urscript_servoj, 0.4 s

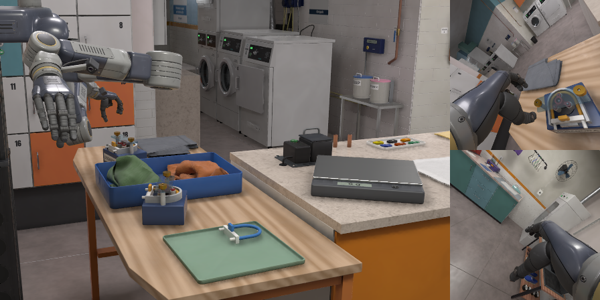R joints 36 90 76 123 -43 -85 -75, 83 -628 425, 0 -34 -94, 14 -93 34, 96, tips 15 -12 123, 21 106 124, 4 106 125, -13 107 122, -28 104 102. L joints 43 20 36 99 23 -73 -48, 320 624 217, 18 25 -95, -80 -53 -29, 61, tips 15 -9 124, 24 -85 125, 6 -85 125, -10 -40 66, -22 -39 59. Torso joints 706. Base. Camera 48 -1781 699, 29 92 -26, 95 -30 1
servoj([0.6370, 1.5725, 1.3192, 2.1464, -0.7564, -1.4897, -1.3160]) # right
rq_move(0) # right
set_thumb([0.015, -0.012, 0.123]) # right
set_index([0.021, 0.106, 0.124]) # right
set_middle([0.004, 0.106, 0.125]) # right
set_ring([-0.013, 0.107, 0.122]) # right
set_little([-0.028, 0.104, 0.102]) # right
servoj([0.7510, 0.3501, 0.6285, 1.7236, 0.4000, -1.2701, -0.8343]) # left
rq_move(93) # left
set_thumb([0.015, -0.009, 0.124]) # left
set_index([0.024, -0.085, 0.125]) # left
set_middle([0.006, -0.085, 0.125]) # left
set_ring([-0.010, -0.040, 0.066]) # left
set_little([-0.022, -0.039, 0.059]) # left
set_torso([0.706])
set_base([0.000, 0.000, 0.0000])

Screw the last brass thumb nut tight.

servoj([0.6358, 1.5723, 1.3189, 2.1465, -0.7572, -1.4895, -1.3153]) # right
servoj([0.6695, 0.2513, 0.6351, 1.8230, 0.3429, -1.1342, -0.6744]) # left
rq_move(92) # left
set_thumb([0.015, -0.008, 0.124]) # left
set_index([0.023, -0.084, 0.125]) # left
set_middle([0.006, -0.086, 0.125]) # left
set_little([-0.021, -0.039, 0.059]) # left
set_base([0.000, 0.000, 0.0001])
